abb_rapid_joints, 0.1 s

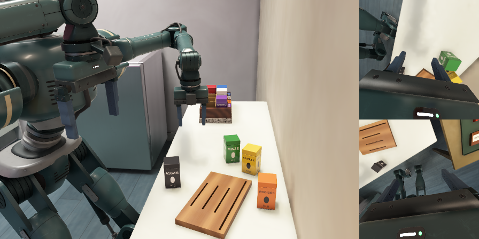R joints 130 50 -103 114 -59 97 -117, 366 -199 331, 0 0 -100, 0 -100 0, 110. L joints 105 66 -109 127 -89 83 -5, 357 263 139, 0 1 -100, 90 43 0, 67. Torso joints 313. Base. Camera 775 -619 557, -43 82 -39, 89 45 -5
T_ROB_R: MoveAbsJ [130.2,50.2,-102.6,114.1,-59.3,97.0,-117.1], vmax, fine, tool0;
T_ROB_R: g_MoveTo 110.0;
T_ROB_L: MoveAbsJ [105.0,66.4,-109.3,126.6,-88.6,82.6,-5.4], vmax, fine, tool0;
T_ROB_L: g_MoveTo 67.4;
Set_torso [313.4];
Set_base [0.0,0.0,0.0];

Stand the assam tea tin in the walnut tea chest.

T_ROB_R: MoveAbsJ [130.4,50.2,-102.5,113.9,-59.1,97.2,-117.2], vmax, fine, tool0;
T_ROB_L: MoveAbsJ [104.5,55.0,-109.3,126.1,-87.5,79.3,6.0], vmax, fine, tool0;
Set_torso [311.6];
Set_base [0.0,0.2,0.0];
